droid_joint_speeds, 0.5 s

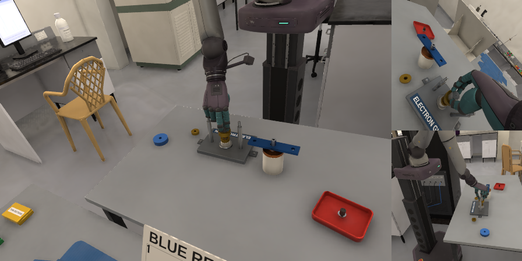R joints 24 59 22 115 -25 -20 -22, 498 46 102, 0 0 -100, 86 52 0, 17, tips 15 30 125, 24 61 126, 6 63 125, -10 43 56, -22 42 51. Torso joints 892. Base. Camera 1027 426 578, -58 -56 -60, -60 79 -15

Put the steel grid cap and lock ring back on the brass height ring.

[-0.04, 0.04, -0.04, -0.02, 0.03, -0.03, -0.01, 0.98, 0.000, 0.000, 0.000, 0.000, 0.000, 0.000, 0.000, 0.000, 0.000, 0.000, 0.000, 0.000, 0.000, 0.000, 0.000, 0.000, 0.000, 0.000, 0.000]
